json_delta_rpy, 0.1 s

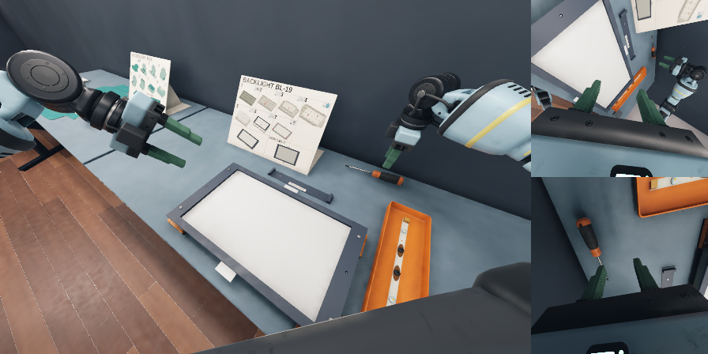R 545 -479 136, 2 0 -100, -74 68 -2, 48. L 523 98 259, -1 -73 -68, 1 -68 73, 64. Base. Head -10 45. Camera 182 -14 492, 70 -13 -70, -18 -98 0

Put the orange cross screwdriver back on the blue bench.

{"right": {"position": {"x": -7.2, "y": 7.4, "z": 9.2}}}
